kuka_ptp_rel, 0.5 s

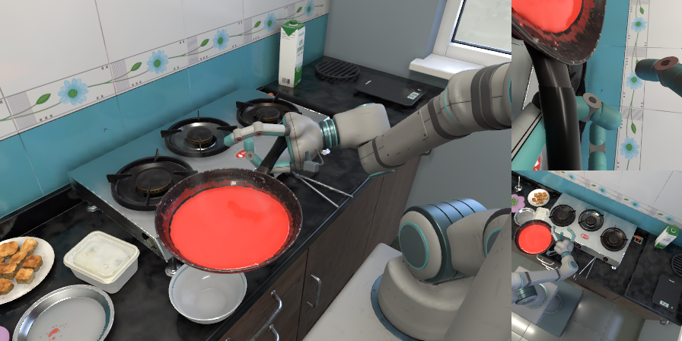R joints 36 -48 55 131 -91 -75 74, 450 23 222, 70 68 -21, 49 -25 83, 68, tips 0 17 144, 50 29 179, -50 30 179. Camera -23 537 696, 51 -62 -60, -77 -64 1

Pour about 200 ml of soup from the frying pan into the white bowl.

PTP_REL {A1 3.48, A2 1.65, A3 2.25, A4 -0.18, A5 -8.76, A6 -6.06, A7 -4.54}
GRIP(73.3)
